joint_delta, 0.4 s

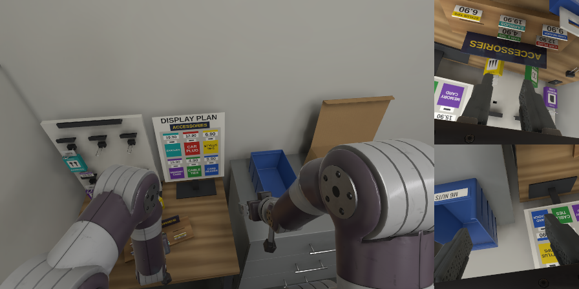R joints 0 -12 38 138 -1 -22 0, 369 -182 1050, 61 0 -79, 0 100 -1, 94. L joints -22 19 61 115 29 -57 11, 377 167 908, 68 16 -71, -24 97 -1, 36. Torso joints 772. Base. Camera 22 0 1654, 73 -11 -68, -14 -99 1

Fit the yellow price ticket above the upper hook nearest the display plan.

R485498498501528502484500 L512499503500488496501500 B511421493
